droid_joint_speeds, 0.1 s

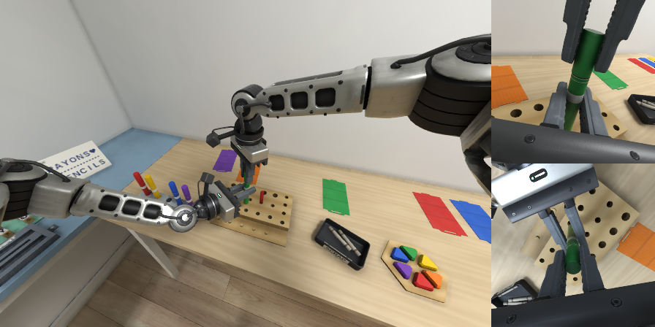R joints 106 4 -112 77 -68 74 -57, 461 30 185, -1 2 -100, 83 55 0, 18. L joints 74 43 -118 112 -57 -36 -50, 466 24 126, 66 -73 -16, -74 -67 1, 17. Torso joints 433. Base. Head 5 40. Camera 125 7 515, 76 6 -65, 8 -100 0

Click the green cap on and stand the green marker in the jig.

[-0.06, -0.01, -0.04, 0.01, -0.05, -0.06, 0.01, 1.00, 0.03, 0.01, 0.02, 0.06, 0.07, -0.01, -0.05, 1.00, 0.000, 0.000, 0.000, 0.00, 0.00, 0.00]
